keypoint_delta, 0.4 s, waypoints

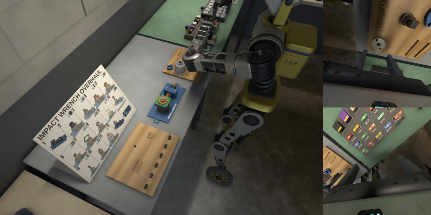R 375 722 1320, 0 100 0, 81 0 58, 110. L 268 828 1104, 12 95 27, -91 0 41, 56. Base. Camera 911, 0 79 62, 100 0 0

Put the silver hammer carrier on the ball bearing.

R500500500 L501527501499499501499499501 B500500500
